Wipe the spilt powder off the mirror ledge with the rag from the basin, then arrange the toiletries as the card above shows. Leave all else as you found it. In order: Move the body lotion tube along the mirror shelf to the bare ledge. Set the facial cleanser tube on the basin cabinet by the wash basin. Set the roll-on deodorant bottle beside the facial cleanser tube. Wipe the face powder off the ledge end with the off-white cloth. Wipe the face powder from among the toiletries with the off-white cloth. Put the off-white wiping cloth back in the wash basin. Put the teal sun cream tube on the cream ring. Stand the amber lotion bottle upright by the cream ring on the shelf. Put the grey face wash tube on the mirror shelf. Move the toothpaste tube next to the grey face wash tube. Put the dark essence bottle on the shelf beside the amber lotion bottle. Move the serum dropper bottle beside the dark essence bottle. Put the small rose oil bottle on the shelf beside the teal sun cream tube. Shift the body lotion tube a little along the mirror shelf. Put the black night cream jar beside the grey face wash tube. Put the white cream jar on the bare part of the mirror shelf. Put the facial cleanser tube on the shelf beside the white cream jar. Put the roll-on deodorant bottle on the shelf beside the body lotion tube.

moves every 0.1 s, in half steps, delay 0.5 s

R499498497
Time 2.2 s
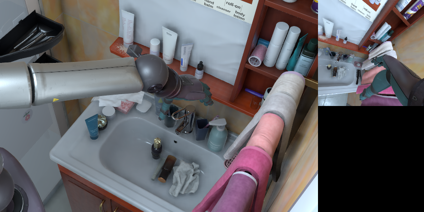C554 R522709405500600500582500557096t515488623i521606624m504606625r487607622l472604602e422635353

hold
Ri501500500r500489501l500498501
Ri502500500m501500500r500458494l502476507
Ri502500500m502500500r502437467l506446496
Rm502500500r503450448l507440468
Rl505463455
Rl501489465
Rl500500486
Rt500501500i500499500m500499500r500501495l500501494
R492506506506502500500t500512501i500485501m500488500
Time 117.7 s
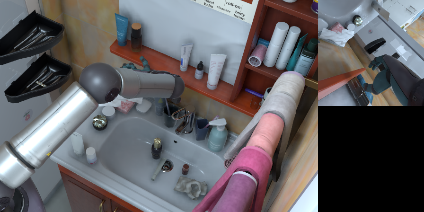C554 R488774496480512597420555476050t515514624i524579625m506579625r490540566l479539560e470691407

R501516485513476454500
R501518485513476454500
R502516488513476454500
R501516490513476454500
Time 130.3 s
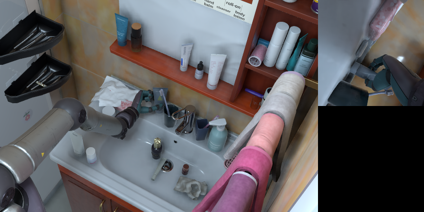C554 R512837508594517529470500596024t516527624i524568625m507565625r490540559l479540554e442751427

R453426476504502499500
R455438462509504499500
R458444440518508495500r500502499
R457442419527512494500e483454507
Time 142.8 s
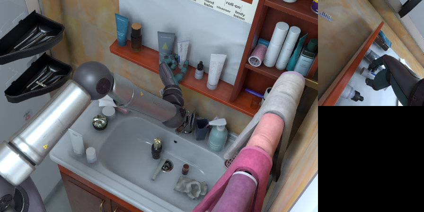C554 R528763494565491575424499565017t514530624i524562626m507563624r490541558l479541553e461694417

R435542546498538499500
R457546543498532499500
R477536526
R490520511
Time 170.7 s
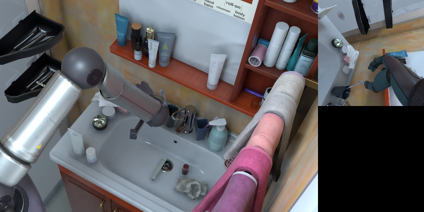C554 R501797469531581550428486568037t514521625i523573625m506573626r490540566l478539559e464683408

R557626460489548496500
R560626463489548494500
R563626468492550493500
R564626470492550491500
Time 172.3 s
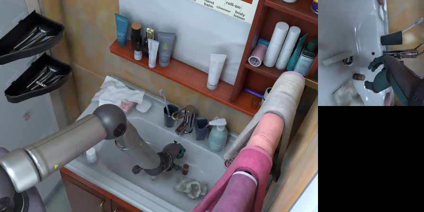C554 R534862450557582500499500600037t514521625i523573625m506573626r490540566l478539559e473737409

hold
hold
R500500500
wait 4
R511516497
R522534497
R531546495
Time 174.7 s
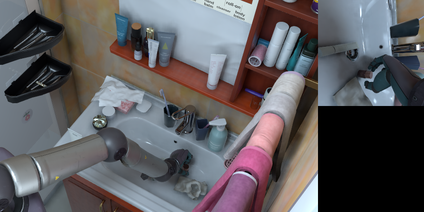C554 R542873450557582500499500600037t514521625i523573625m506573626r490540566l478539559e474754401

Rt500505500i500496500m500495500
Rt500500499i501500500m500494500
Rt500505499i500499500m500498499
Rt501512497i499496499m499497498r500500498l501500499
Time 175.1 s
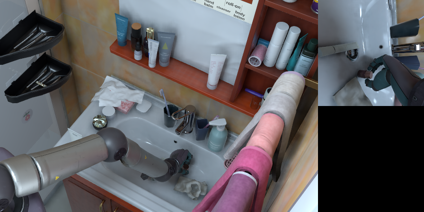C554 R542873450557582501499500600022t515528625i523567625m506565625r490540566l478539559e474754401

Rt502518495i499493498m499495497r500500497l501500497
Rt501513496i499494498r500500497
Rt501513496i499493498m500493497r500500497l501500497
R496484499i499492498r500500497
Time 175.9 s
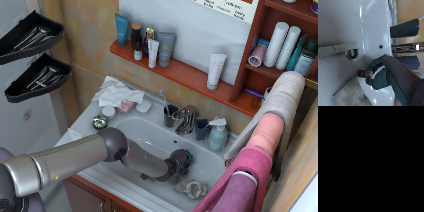C554 R542873450557582501499500600016t515532624i524565625m506561625r490540563l479539556e474754401

R436378502512462508500t502516495i499491497m500493497
R429370506512458508500t502517494i498490497m500492496l500501499
R425366509514458509500r499501499
R426364514513458506500m499492497l500501499
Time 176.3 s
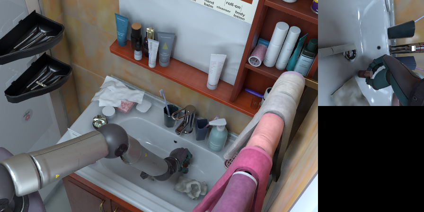C554 R540868450557582503496499600016t515532624i524565625m506560625r490540559l479539554e476745404

R427364516513460504500r500501499l500501499
R428366521511460504500
R429366525510462503500
R429366532508462502500m500493497r499502499l500501500
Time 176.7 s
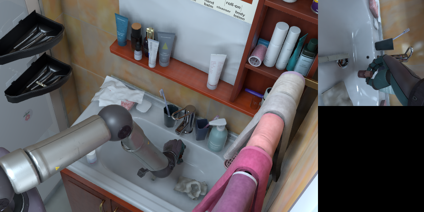C554 R531850452553583519477493597015t514532624i524564625m507560625r490541557l479540552e478724406

R429368538508464501500
R431368543506464500500
R432370547507466498500
R435374552505468497500
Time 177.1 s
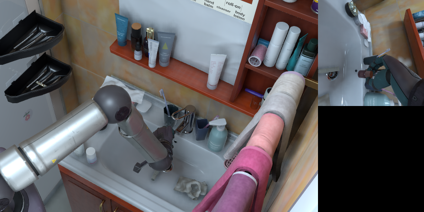C554 R520829455545582535457486589015t514532624i523564625m506560625r490542556l478541551e476706406

R435376559503468497500
R436380568502470494500
R435384576500472494500
R437390585498474493500
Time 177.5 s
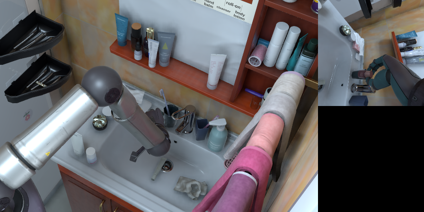C554 R508809462537581546441482579015t515532624i523564625m506560625r490543556l478542551e469690407

R439396592496474492500
R441406603494476492500
R443416612493478489500
R446432621491482489500
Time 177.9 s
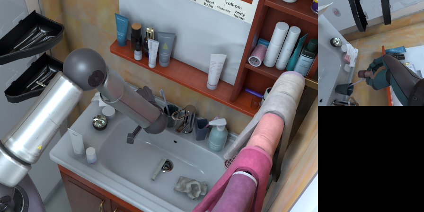C554 R498790472531579553428483567015t515532624i523564625m506560625r490543556l478542551e459677407

R452446623491486489500
R462464612490490491500
R473478590492494493500
R483490558
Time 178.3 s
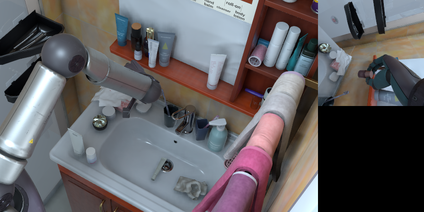C554 R488774487526579555419487557015t515532624i523564625m506560625r490543556l478542551e449670410

hold
hold
hold
hold
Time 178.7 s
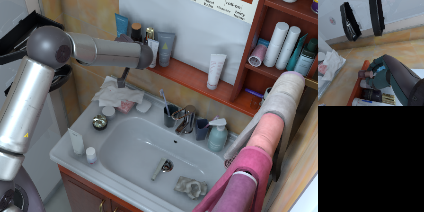C554 R481766506527581553414495551015t515532624i523564625m506560625r490543556l478542551e442673417

R496500513496500501500
R495502528489498501500
R493508534489498501500
R495516530492498499500
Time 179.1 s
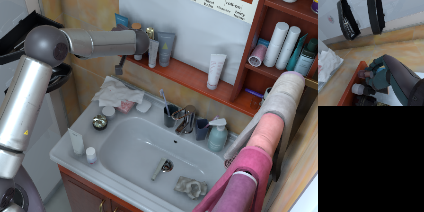C554 R480766511527581552414497550015t515532624i523564625m506560625r490543556l478542551e441675418

R496518518
R498516506
R500510500
hold
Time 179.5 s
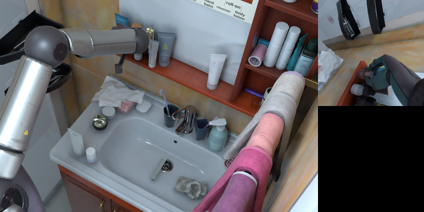C554 R479766514527583549413498550015t515532624i523564625m506560625r490543556l478542551e440679421

hold
hold
R499500496t502513496i499493498m500495498
Rt501504499i500497499m500498499
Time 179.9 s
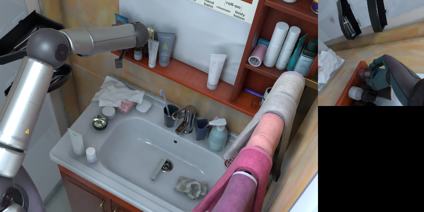C554 R479769517527584547413500549015t515532624i523564625m506560625r490543556l478542551e440682423

Rt500499500i500501500m500501500
Rt500497500i500503500m500503500
Rt500496500i500505500m500505500
Rt501493500i500507500m500510500r500498504l501498503
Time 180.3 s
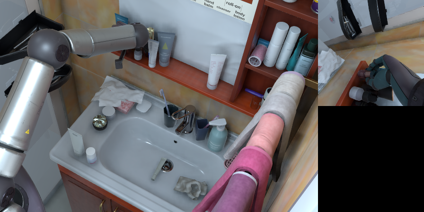C554 R479769517527584547413500550015t514532624i523564625m506560625r490543556l478542551e440682423

Rt501495500i500503500m500508500r500499503l500499503
Rm500504500r500498507l500499504
Rr500499504l500499502
Ri500499500r500500504l501498504
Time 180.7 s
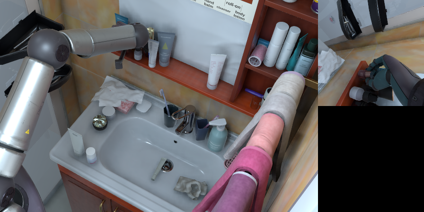C554 R479770517527584547413500550020t514529624i524567625m506562625r490543556l478542551e440682423

Rr500500502
Rr500500502l501499503
Rr500500502
Rr500500502
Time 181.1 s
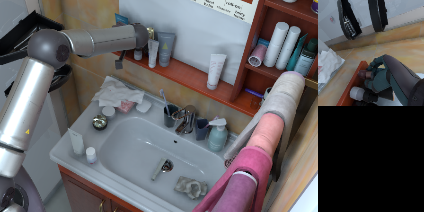C554 R479770517527584547413500550032t515524624i524571625m506570625r490541561l478541555e440682423

Rr500499501l500501501
hold
hold
hold
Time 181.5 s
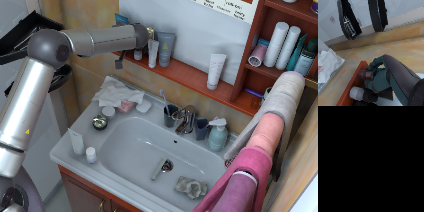C554 R479770517527584547413500550032t515524624i524570625m506570625r490541565l479538559e440682423

R497498495
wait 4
R495484488t500491500i500509500m500509500
R492472480
R488456473
R488450465503502499500t500497500
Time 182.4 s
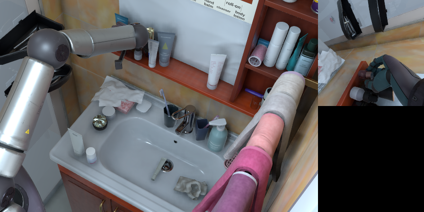C554 R479770517527584547413500550032t515524624i524570625m506570625r490540566l478539560e440682423

R504448449510502495500i500501500
R525452430520504492500
R552458405529504488500
R570464388536506486500
R584474378539508483500
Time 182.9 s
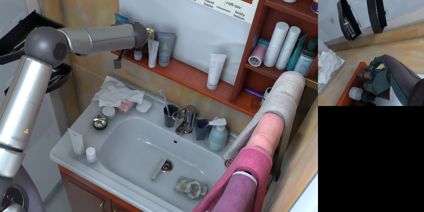C554 R477766515527584547413500549049t515515624i524579625m506579625r490540566l478539560e438677420

R590486378542512482500
R598498380543514478500
R603508384542516476500
R609516392540516473500
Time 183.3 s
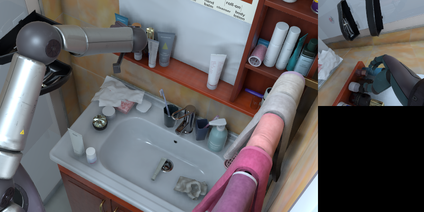C554 R482758504531577555414498551050t515514624i524579625m506579625r490540566l478539560e440666411

R614524400536518472500
R621530411535520469500
R628532422529520469500
R632532436524520470500
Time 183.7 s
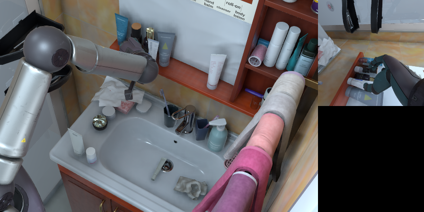C554 R497756487541560569417494555050t515514624i524579625m506579625r490540566l478539560e449662401

R632530448518518470500
R614524466514516475500
R591516479511512480500
R556508489506508487500
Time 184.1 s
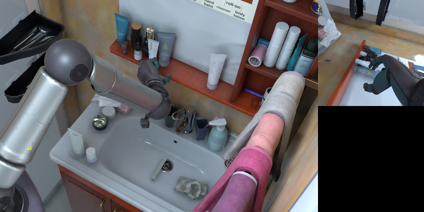C554 R515759472556538574422494562050t515514624i524579625m506579625r490540566l478539560e462669397

R529504495
hold
hold
hold
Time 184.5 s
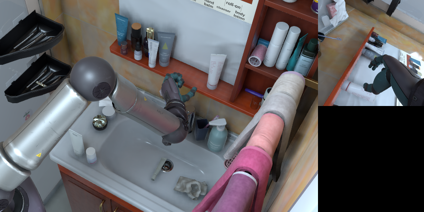C554 R536763465567522571427498569050t515514624i524579625m506579625r490540566l478539560e472679395

hold
hold
hold
hold
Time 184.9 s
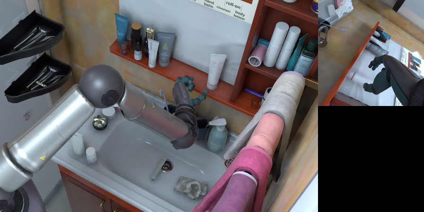C554 R541763464569517570429500570050t515514624i524579625m506579625r490540566l478539560e474681395

R498498499
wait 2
R513502513500498500500
R531506529500496500500
R548510545500494500500
R560512555500492500500
R557512552
R548510545
R536508537
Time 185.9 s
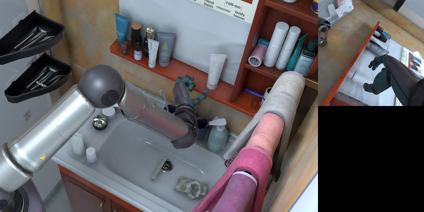C554 R542764465569517570429500570050t515514624i524579625m506579625r490540566l478539560e474683396

R530506531
R520504521
hold
hold
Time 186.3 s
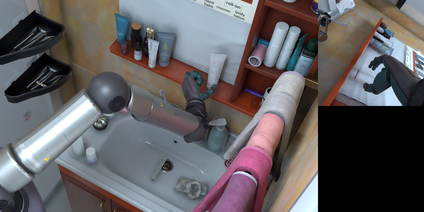C554 R551766474566518573426500567050t515514624i524579625m506579625r490540566l478539560e478693398

hold
hold
Rt500505500i500495500m500495500
hold
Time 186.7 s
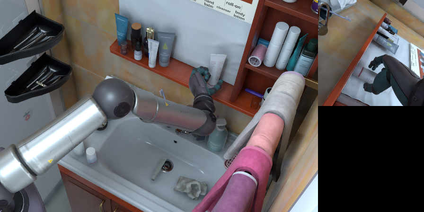C554 R556767479566518573426500567050t515514624i524579625m506579625r490540566l478539560e479698399

Rt500505500i500495500m500495500
Rt500504500i500495500m500495500
Rt500504500i500495500m500495500
Rt500504500i500495500m500495500
Rt500504500i500495500m500495500
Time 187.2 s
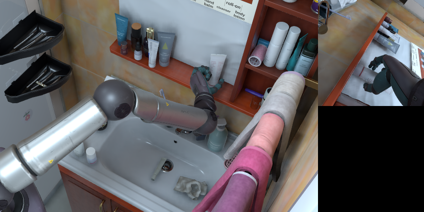C554 R556767480566518573426500567045t515516624i524577625m506577625r490540566l478539560e479699399

Rt500499500i500501500m500495500
Rt500504499i500499499m500499499
Rt501509498i499497499m500498499r500501498l501500498
R499496496t501514497i499494499m500497498r500500497
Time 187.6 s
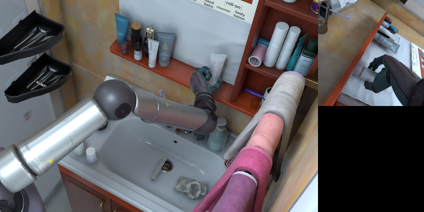C554 R556767480566518573426500567034t515521624i524571625m506570625r490540566l478539560e479699399

R497488495t501512497r500500497l501500497
R497478495502504501500t501511498i500494499m500495498r500500497
R500468494503512499500r500500497l501500498
R505466491503522499500r500500497l500500498
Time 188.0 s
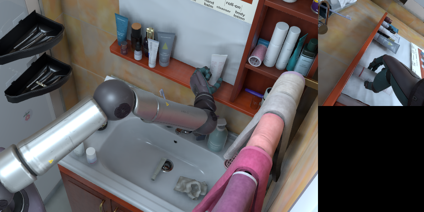C554 R556767480566518573426500567033t515521624i524570625m506568625r490540566l478539559e479699399

R513472485501530498500r500500497l500500498
R522478484501536498500
R524488485500534500500r500501497l500501498
R523494488500528500500
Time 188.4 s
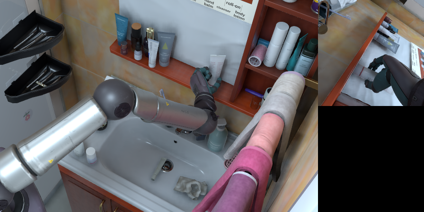C554 R556766479567518572427500568030t515524624i524569625m507568625r490540562l479540556e479696399

R515498492
Rt500509498i499494499r500501499l500501498
R501498496500504500500
hold
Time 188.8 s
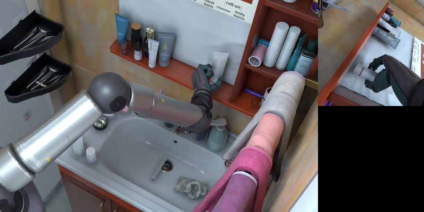C554 R559761477578516561438500579029t515524624i524569625m507568625r490540559l479540554e476690399

Rr500501499
hold
R501498496
R507502498500506500500
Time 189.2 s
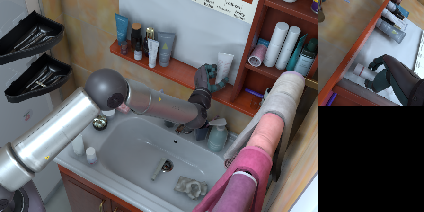C554 R562761476583517553446500584029t515524624i524569625m507568625r490541557l478541552e475689399

R513506498500512500500
R517510499500518500500
R521512500500522500500
R518516502499520502500
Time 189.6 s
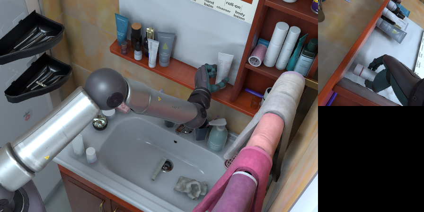C554 R562761476583517553447500585029t515524624i524569625m507568625r490542556l478541551e475689400

R516520503499518502500
R508522502
R504520499
R501512498
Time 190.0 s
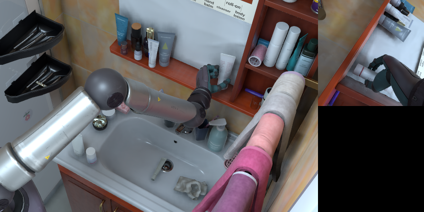C554 R565763476587517546453500588029t515524624i524569625m507568625r490542556l478541551e475690401

hold
hold
hold
Rt500505499i500497499m500498499
